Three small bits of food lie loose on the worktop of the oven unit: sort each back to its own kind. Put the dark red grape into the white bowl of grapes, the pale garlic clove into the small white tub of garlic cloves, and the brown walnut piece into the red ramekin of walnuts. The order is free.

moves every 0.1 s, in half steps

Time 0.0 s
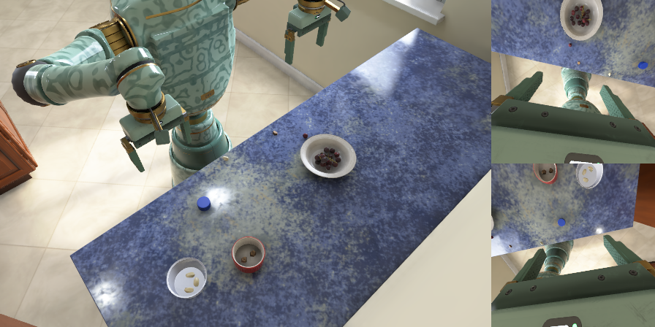C554 R457646362501600500424500435110e392615386 L541643446500600500424500435110e557601515

R499500502500500500460 L499500502500500500460
R510508512500500500460 L512500492500500500460
R525524531500500500460 L530498477500500500460
R541540550500498500460 L550500463
R551552562500498500464 L567500453
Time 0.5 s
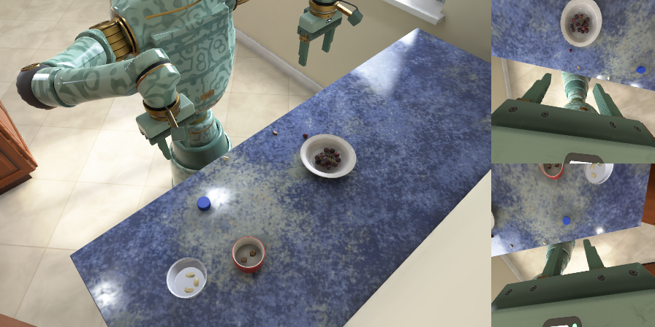C554 R461651368500600500425500434039e394617385 L547642442500600501424500435080e557603511

R557556569500498500500 L574500447498500499462
R558558571500496500500 L574500447
R558558573 L565500454499500497500
R557556571501498498500 L548500465
R557558571501498498500e555528495 L529498479
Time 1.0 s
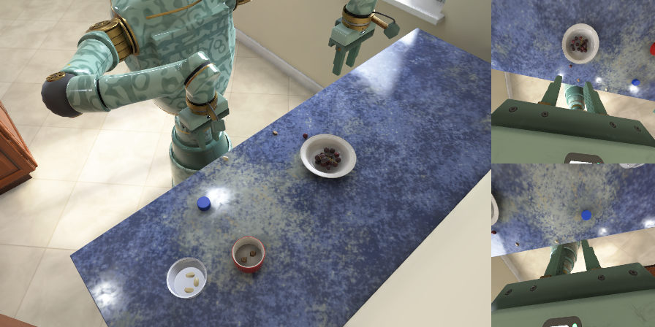C554 R478668389500600500426500432032e405621383 L565643429500600501424500435042e552607497

R558558573 L512498492
R558556573501498498500
R558556571501496498500
R557558571
R557558571500498500500
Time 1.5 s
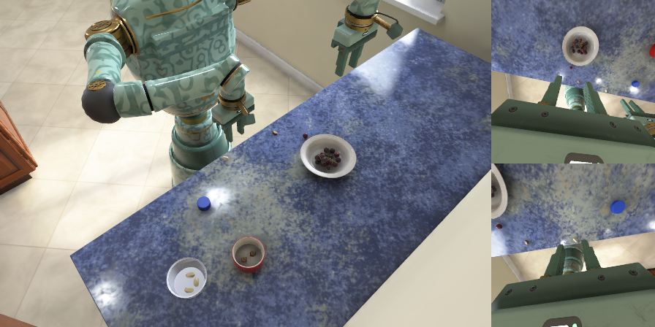C554 R494684408500600500428500431032e423628385 L566643428500600500424501435042e551608496

R558558571500498500500
R558558571501498498500e577538527
R557558569501498498500e570546529
R559558570499496497500
R559558570
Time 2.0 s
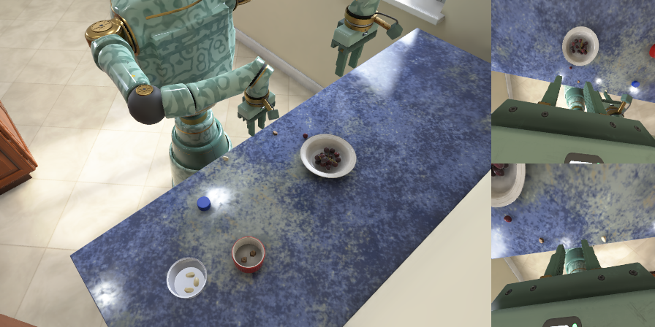C554 R509700428500600500430500429032e443638392 L566643428500600500424501435042e551608496

R558558571
R557558569500498500500
R557558569
R550550560499498497500
R539538545499498497500
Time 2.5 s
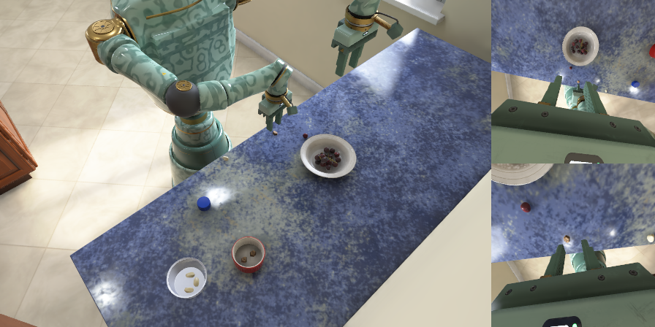C554 R523715446500600500431500428032e460648408 L566643428500600500424500435042e551608496

R522522526
R507508509
hold
hold
hold
hold
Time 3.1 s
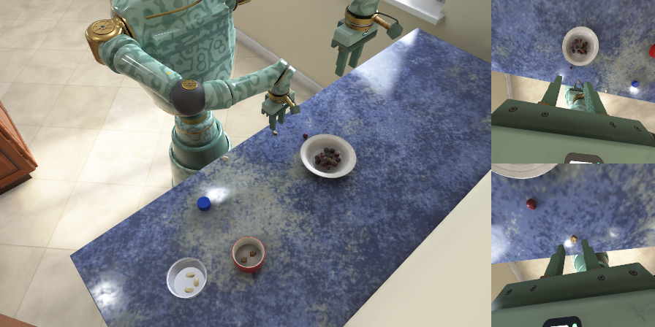C554 R525716448501600500431500428032e463650411 L566643428500600500424500435042e551608496

hold
L499498502
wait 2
R500502500500500500497
R497522501
R495540502502500501500
R497544503502500501497
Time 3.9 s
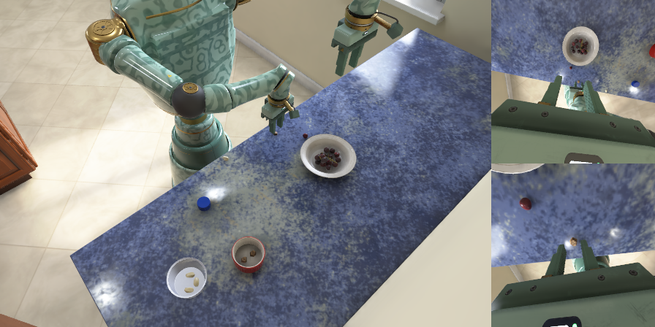C554 R525722448500600501431501428026e463653412 L566643428500600500424500435042e551608496

R497536501
R497528501
R498520499
R499510502
hold
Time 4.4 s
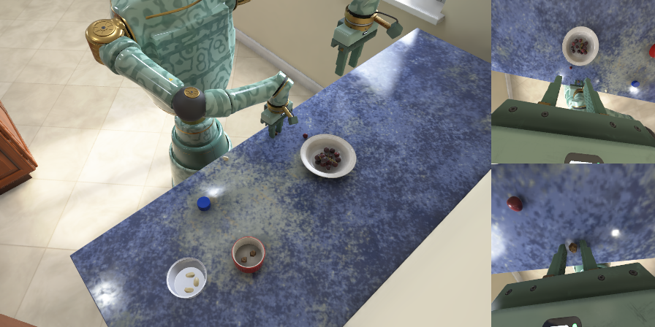C554 R525727448500600501431501428026e463657413 L566642428500600500424500435042e551608496

R499504502500500500497
hold
R500504500500500500497
hold
R500504500500500500497
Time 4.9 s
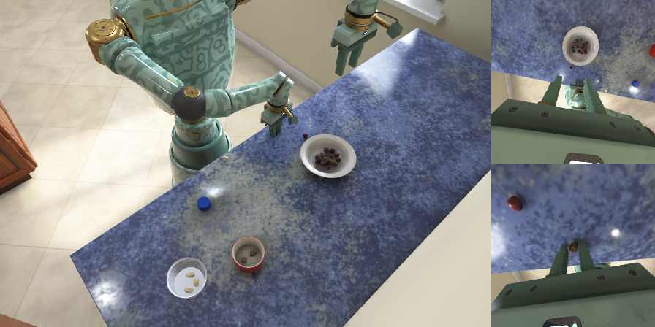C554 R525727448500600501431501428018e463657413 L566642429500600500424500435042e551608496

hold
R500504500500500500497
hold
R500504500500500500497
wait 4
R500484500
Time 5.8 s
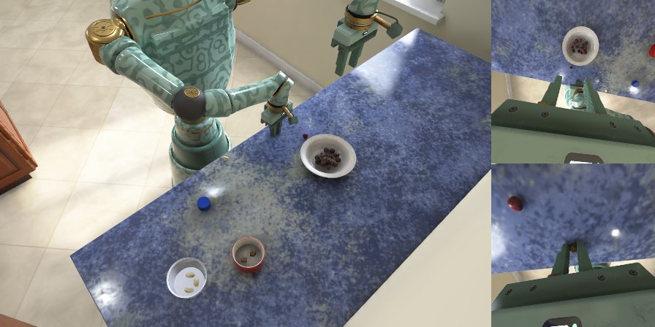C554 R525727448500600501431501428015e463657413 L566642429500600500424500435042e551608496

R499462497498500499500
R498434489497502497500
R493418474496502494500
R487428444494502493500 L497498501
R481448416491504495500
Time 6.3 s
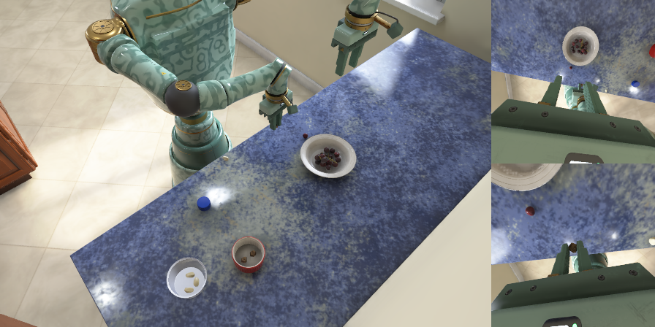C554 R524712441504600497430501428015e459647406 L566642429500600500424500435042e551608496

R476472399491504495500
R475490392491504495500e442504450
R475500390491504495500e442512456
R475502390492504493500
R475504392492504493500
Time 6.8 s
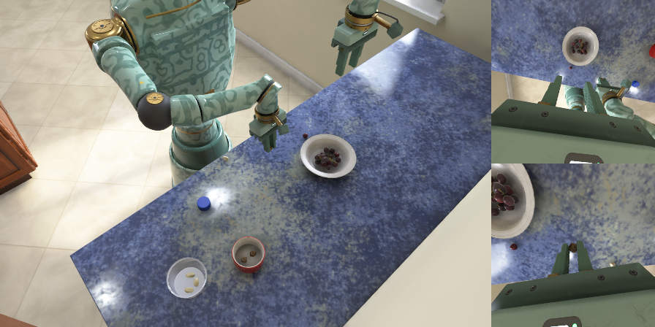C554 R518708413510599490428500431015e444646393 L566642428500600500424500435042e551608496

R475506392491502495500
R475502390491502495500
R475502392492504493500
R475502392492504493500
R475502392492504493500
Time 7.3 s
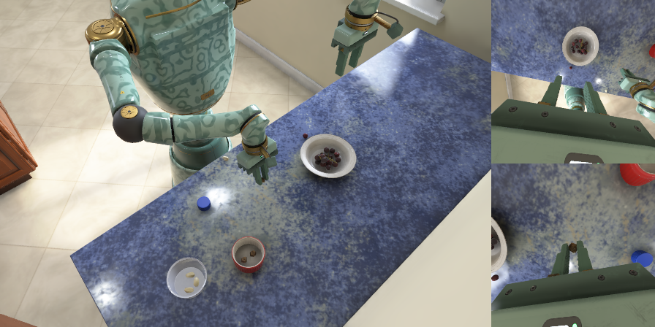C554 R512710383516597483426500433015e431649387 L566642428500600500424500435042e551608496

R477502393492504493500
R475504392491504495500
R475502392491504495500
R475502392490504492500
R477502393490502492500
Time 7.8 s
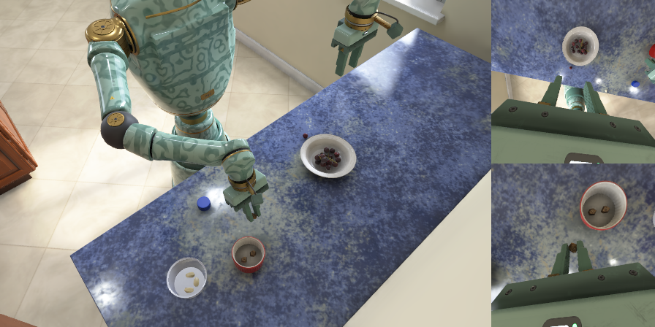C554 R505710353521595475423500436015e424652385 L566642428500600500424500435042e551608496

R477502397492502493500
R483500416494502493500
R489500440493502495500
R494500470
R499498491
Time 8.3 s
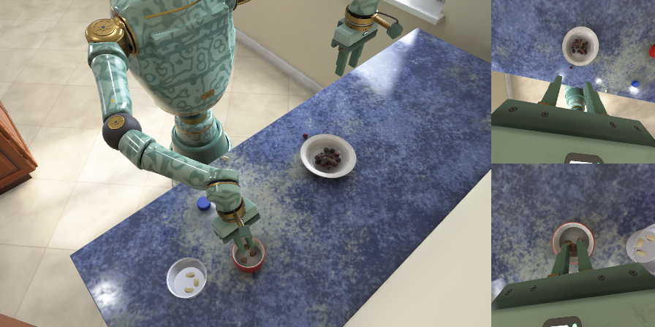C554 R501711334525592470422500437015e424654385 L566642428500600500424500435042e551608496

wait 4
R499498502
hold
R499498502
hold
hold
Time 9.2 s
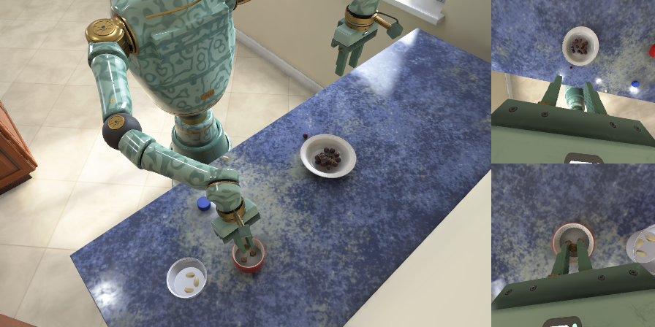C554 R502711334525592470422500437015e424654385 L566642428500600500424500435042e551608496

R504518495501502498500
R509536488
R509542486
R508536490
R506526496
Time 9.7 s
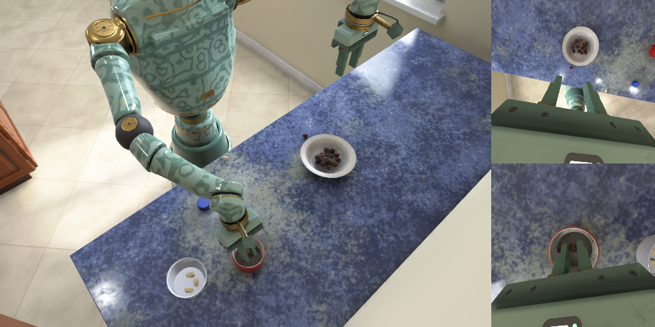C554 R504720331525592470422501438015e430658388 L566643428500600500424500435042e551608496

R503518497498500499510
R501510498
hold
hold
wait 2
R495472507 L493524506500500500492
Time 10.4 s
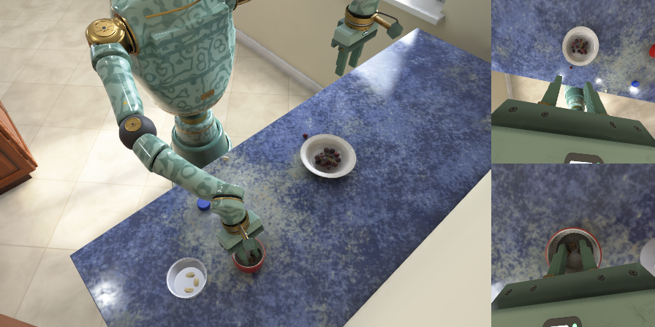C554 R504722331525592469422501438025e432659389 L566642428500600500424500435042e551608496

R490446515500500500517 L489552513
R483430534e442462472 L484574520500498500500
R479430556e433458473 L481588521
R477450579 L481594523499498502500
R479472595 L481594523
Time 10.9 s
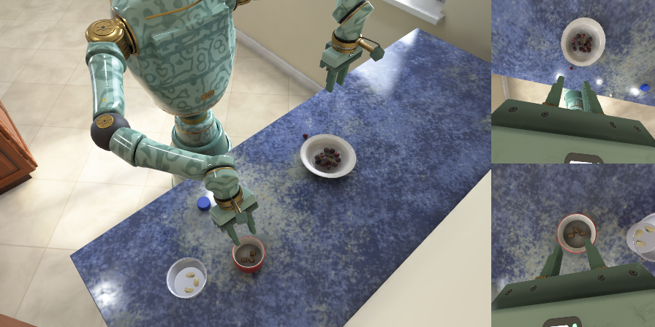C554 R500706342526592469422501438042e417651383 L562663433500600500425500434034e560617504

R477490605 L481596523500498500500
R479496605 L481596521
R479500605 L481596521500498500500
R481500606 L481596523
R481500606 L481596523499498502500
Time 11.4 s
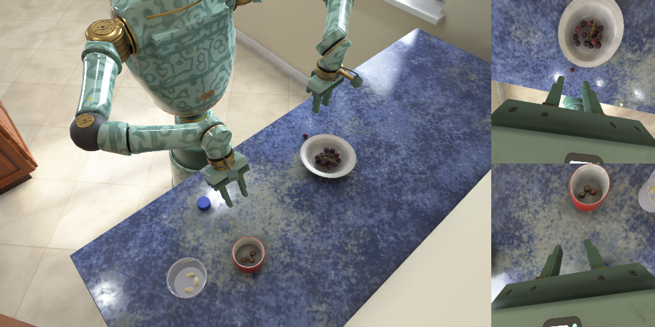C554 R494705369526592469422501438042e408649381 L557689438501600500426501433034e566630509

R481500606 L481596521499496502500
R479500605 L482594519
R479500605 L483590517
R482500604500500500500 L489572513
R481500600 L492552510500498500500
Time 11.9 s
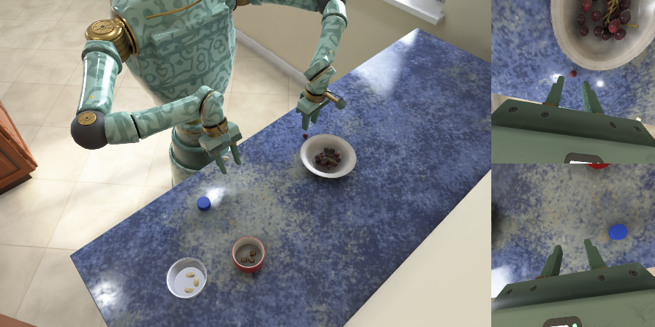C554 R488705397526592469422501438042e410647381 L553713443500600500427500431034e567643511

R483500584 L496528505
R488500560
R494500534502500501500
hold
hold
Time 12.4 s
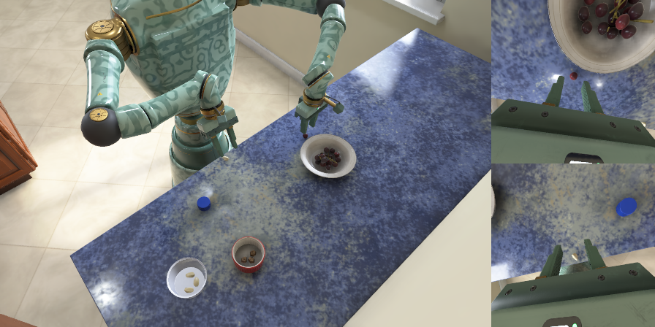C554 R486705410525592469422501438042e416646382 L552717443500600500428500431034e567645511

R500500500
hold
hold
L497520501499500497497
L496540500499500497496
L497542501
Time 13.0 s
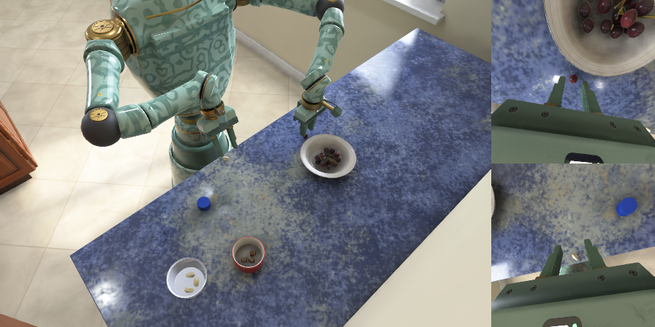C554 R486705410525592469422501438042e416646382 L552721443501600500428501431030e567647511

L498534499500500500497
L500526500
L497520501
L499510502
hold
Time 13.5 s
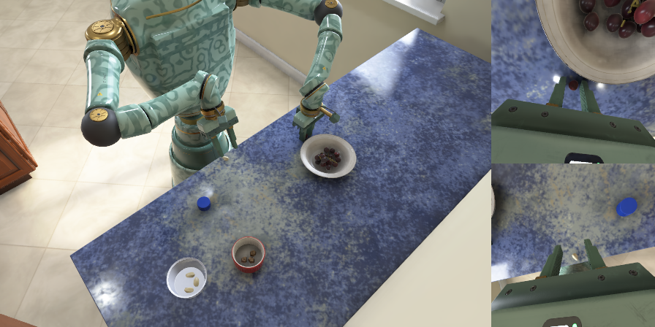C554 R486705410525592469422501438042e416646382 L552728443501600500428501431027e566651510

hold
L498498499500500500497
L498498499500500500496
hold
L499500502500500500497
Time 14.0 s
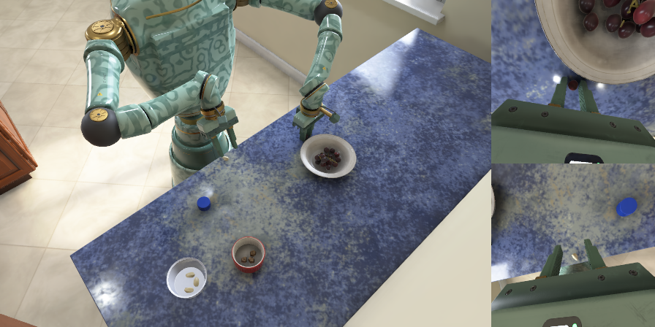C554 R486705410525592469422501438042e416646382 L552728443501600500428501431020e566651510

hold
L499498502500500500497
L500498500
L500498500500500500497
hold
hold
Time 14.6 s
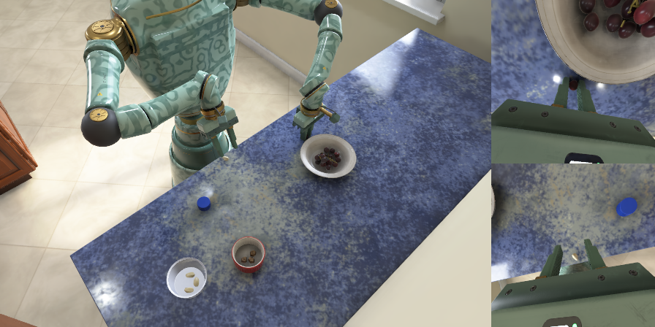C554 R486705410525592469422501438042e416646382 L552727443501600500428501431016e566651510

hold
hold
L500484500
L500466500
L501444498
L502428490500498500500
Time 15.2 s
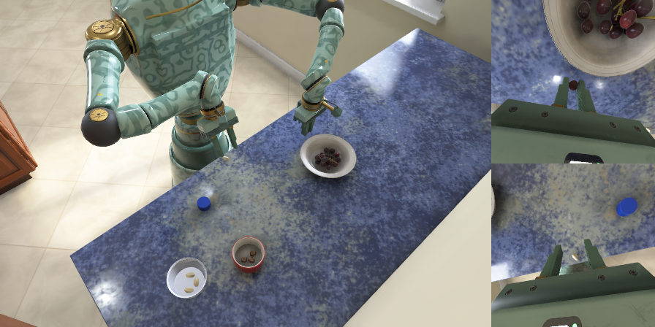C554 R486705410525592469422501438042e416646382 L552719443501600500428501431016e567647511

L509428469
L518440447502496501500
L523468428
L523498421500496500500
L520520437
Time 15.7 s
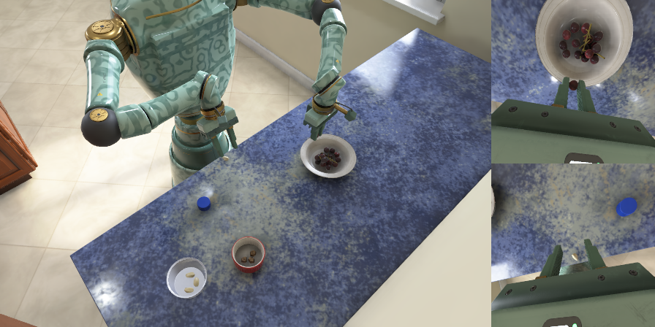C554 R486705410525592469422501438042e416646382 L557710427500600501430501428016e562642499

L513526460
L507518481
hold
hold
L499500502
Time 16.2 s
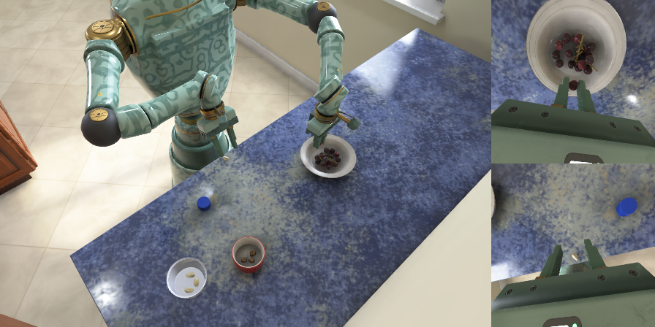C554 R486705410525592469422501438042e416646382 L559713423500600501430501428016e558645493

L499502502
L499516502500498500500
L499530502
L499534502
L499530502
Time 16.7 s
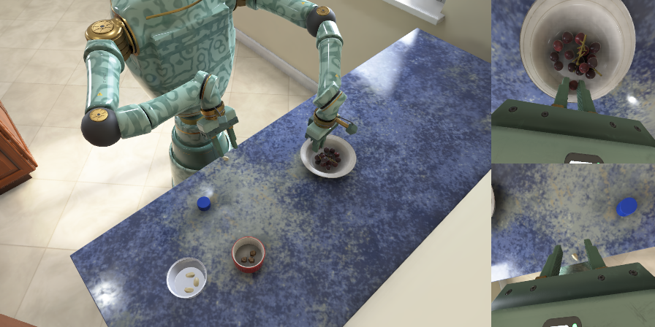C554 R486705410525592469422501438042e416646382 L559719423500600501431501428016e558648493

L497524501
L499518502498500499510
L500508500
hold
hold
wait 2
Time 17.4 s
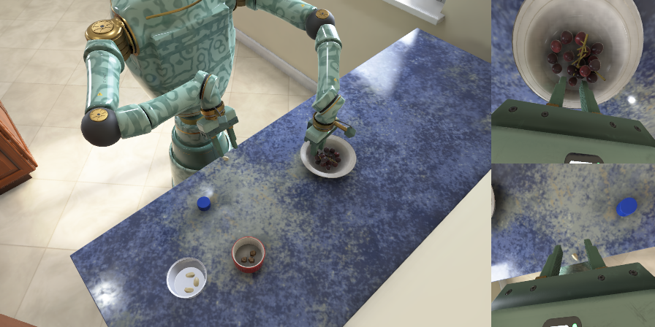C554 R486705410525592469422501438042e416646382 L559722423501600500431500428026e558651493

R498506506505494504497 L499468502
R496512511511488511500 L498436506500500500516
R494518517513482516497 L489416517
R491522522516478519500 L479410537
R491524522518476520497 L469418559
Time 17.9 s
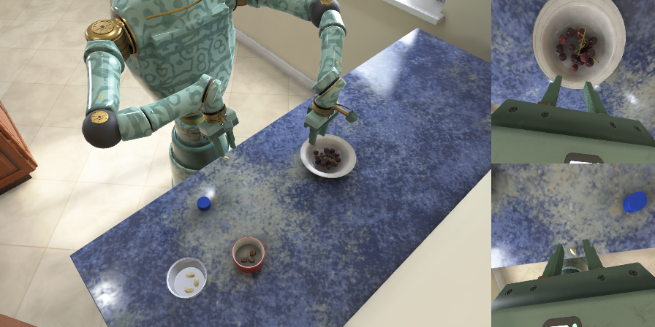C554 R485708413520596479429499430036e416648382 L557709425501600500431500428042e561641498

R491524522518476520500 L462432571
R491524522518476520497 L464452566
R492522521516476519500 L473468550
R494518515513480516500 L485484528
R496512511511486511500 L494494511
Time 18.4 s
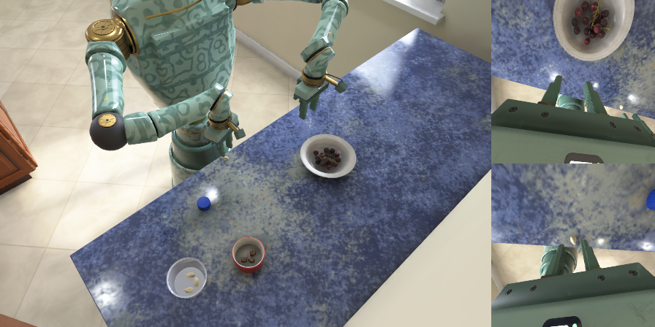C554 R483715419503600498447500415030e419651383 L549695441501600499431500428042e566633510

hold
hold
R497500501
R499500502499500502500
hold
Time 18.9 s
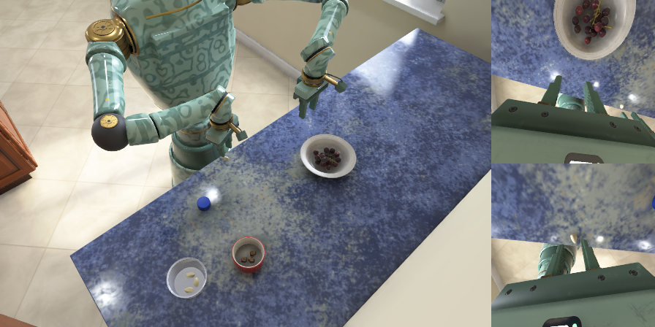C554 R482716419501600501450501414030e419652383 L549695441501600500431500428042e566632510

hold
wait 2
R498500499
R496500499
hold
hold
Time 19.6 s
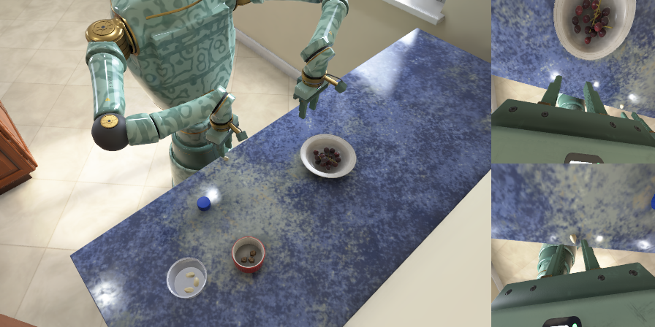C554 R482716419500600501450501414030e419652383 L549695441501600500431500428042e566632510

hold
R500520500500500500497
R500542500498500499500
R500546500498498499497
R500538500
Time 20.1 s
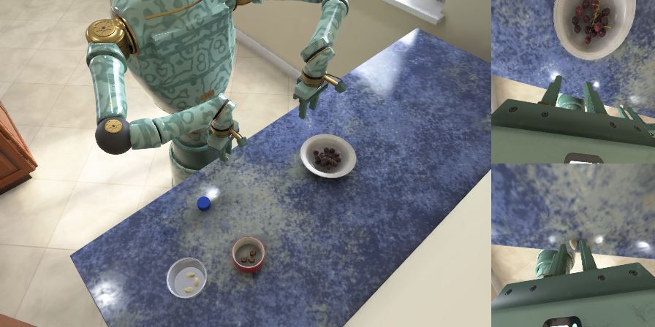C554 R482724419500600500450500413024e419656384 L549695441501600500431500428042e566632510

R498528499
R497520501
R499510502
hold
R500502500500500500497
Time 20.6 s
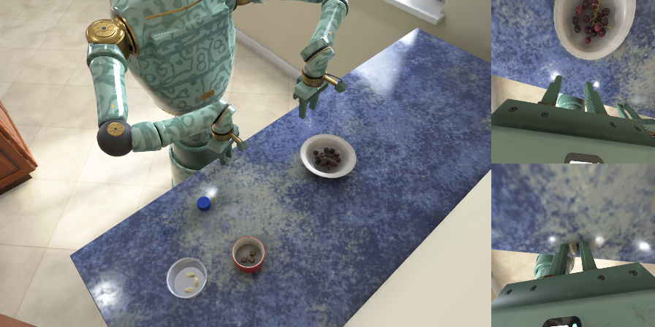C554 R482727419501600500450500413024e419659385 L549695441501600500431500428042e566632510

hold
R500502500500500500497
hold
R498500499500502500497
hold
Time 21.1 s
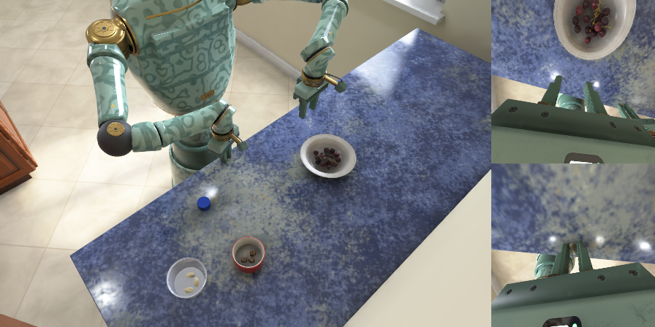C554 R482727419501600501450501413016e419659385 L549695441501600500431500428042e566632510

R500500500500500500497
hold
R500500500498500499497
hold
hold
hold
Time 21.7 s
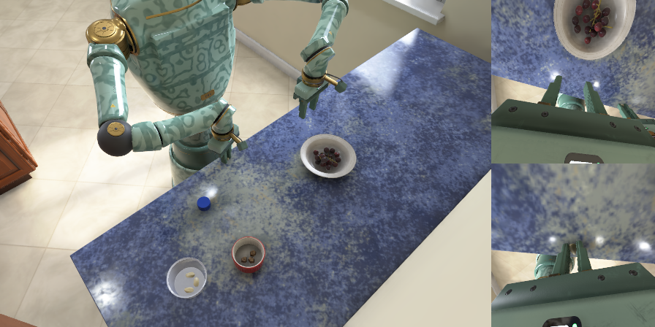C554 R482727419501600500450500413014e419659385 L549695441501600500431500428042e566632510

R500482500
R498460499500504500500
R497434490497514497500
R495420474495524496500
R486428446493530497500
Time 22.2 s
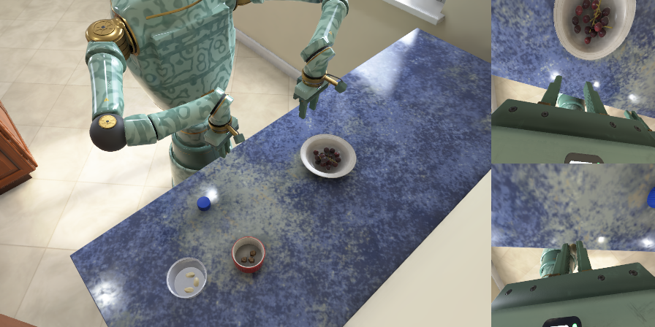C554 R482715416503600498442500419014e417650383 L549695441501600500431500428042e566632510

R480448418493532497500
R476472399491532496500
R476488395491532496500
R475498392491532496500
R475502392491532496500
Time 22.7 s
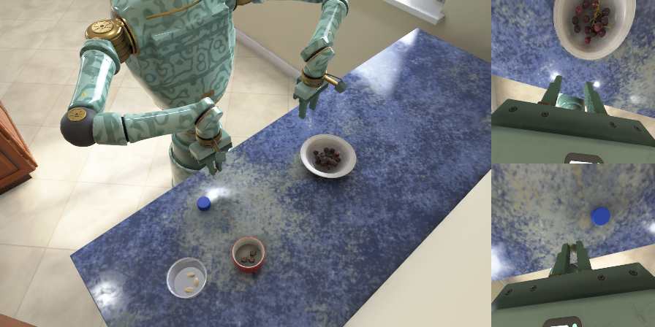C554 R476708390504599489420497440014e404644381 L549695441501600500431500428042e566632510

R475502392491532496500
R475502390491534496500
R475502390491534495500
R475502392489532494500
R475502392489532496500
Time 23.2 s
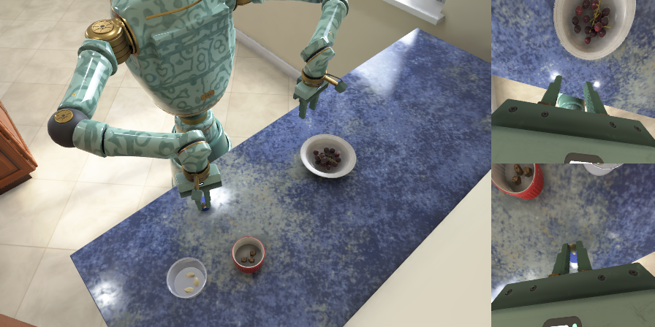C554 R471708363504598482407497464014e397645381 L549695441501600500431500428042e566632510

R475502392491532496500
R475502392491532496500
R475502392489532496500
R476502395489532496500
R478502400491530496500
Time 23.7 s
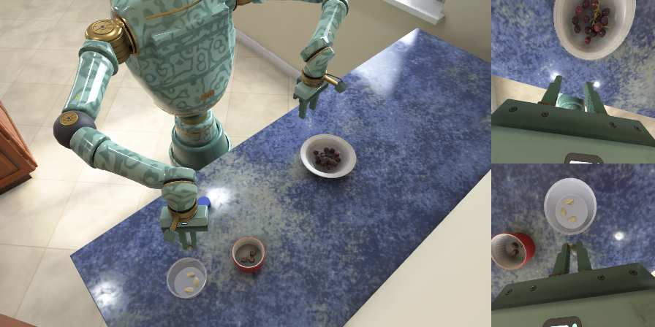C554 R463709331500596473400499497014e400647381 L549695441501600500431500428042e566632510

R483500416493526497500
R489500438493518497500
R495500468494510498500
R499498491
R502498501
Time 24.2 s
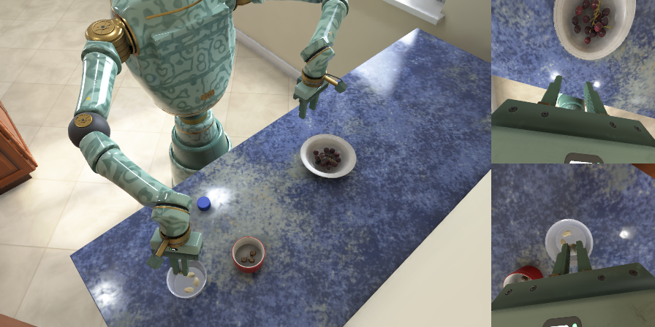C554 R460710317497595469401501512014e407648381 L549695441501600500431500428042e566632510

hold
hold
hold
R501500503
R503500503
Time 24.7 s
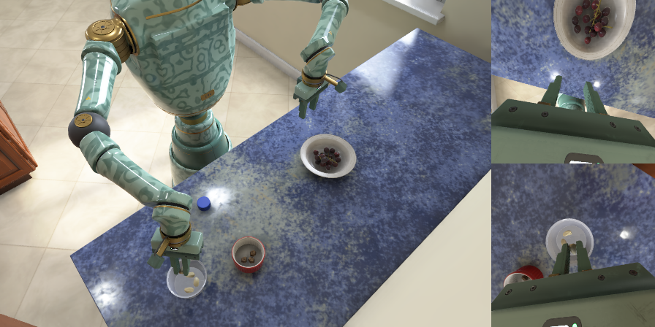C554 R461710317497595469401501512014e407648381 L549695441501600500431500428042e566632510

hold
hold
hold
R498520493
R499542487
R499548487
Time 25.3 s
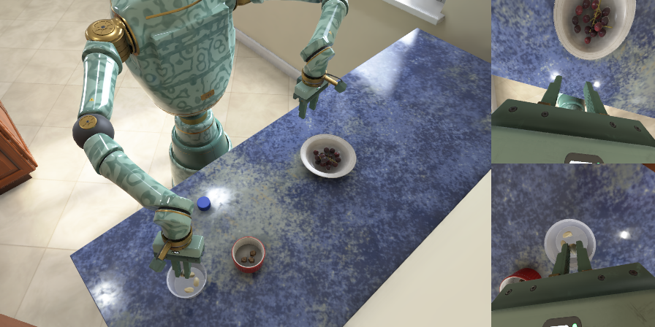C554 R461714316497595469401501512014e410651382 L549695441501600500431500428042e566632510

R499540491500500500500
R498530495
R497520497500500500510
R499510497
hold
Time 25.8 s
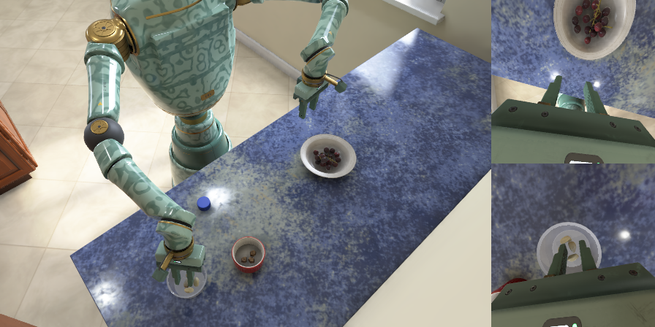C554 R461722314497595469401501512024e413655383 L549695441501600500431500428042e566632510

hold
hold
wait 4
R498498499
hold
hold
